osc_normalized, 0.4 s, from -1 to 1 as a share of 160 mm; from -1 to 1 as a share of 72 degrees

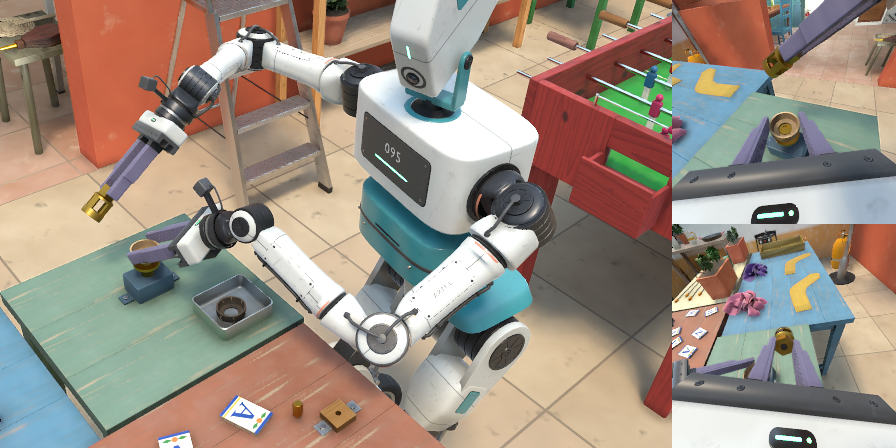R 580 -287 194, 80 20 -57, 4 -96 -29, 30. L 557 -201 108, 53 -68 -50, -79 -62 0, 54. Base. Camera 888 910 1051, -45 -65 -61, -85 53 6

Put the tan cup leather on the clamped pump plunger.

[0.000, 0.000, 0.000, 0.000, 0.000, 0.000, 1.00, 0.003, 0.000, -0.062, 0.000, 0.000, 0.000, 0.20, 0.000, 0.000, 0.000]
